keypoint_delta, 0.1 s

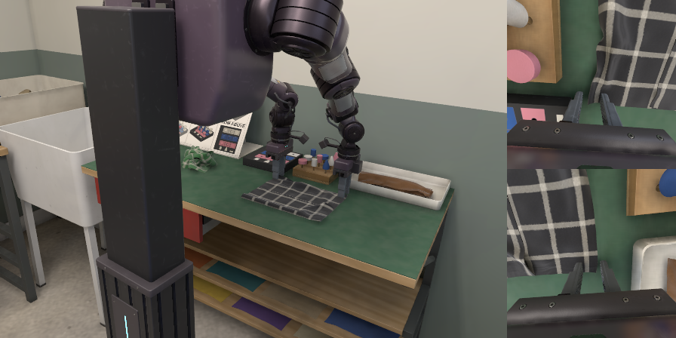R 304 566 1199, 0 100 0, 54 0 84, 29. L 102 566 1337, 0 100 0, -55 0 -84, 29. Base. Camera 1404, 1 38 92, 100 -2 0

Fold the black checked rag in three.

R500506499501501501501501501 L501506499500501501500501501 B500500500
